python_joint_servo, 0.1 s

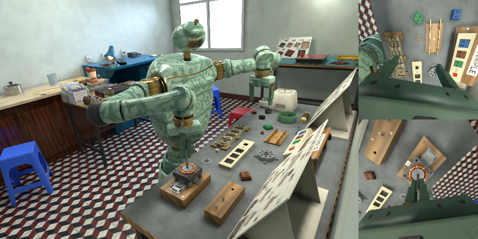R joints 107 73 -86 120 -126 119 37, 431 -344 146, 0 -1 -100, -51 -86 0, 7. L joints 108 44 -76 120 150 -131 28, 430 172 205, 0 1 -100, 99 -13 0, 96. Torso joints 231. Base. Camera 954 -807 581, -70 60 -39, 67 73 -8
right.servo_j([1.863, 1.282, -1.493, 2.102, -2.193, 2.083, 0.647])
right.gripper.move(0.007)
left.servo_j([1.887, 0.764, -1.319, 2.088, 2.620, -2.288, 0.491])
left.gripper.move(0.096)
torso.move(0.231)
base.move(0.000, 0.000, 0.000)

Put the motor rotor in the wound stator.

right.servo_j([1.844, 1.288, -1.492, 2.110, -2.192, 2.054, 0.657])
right.gripper.move(0.000)
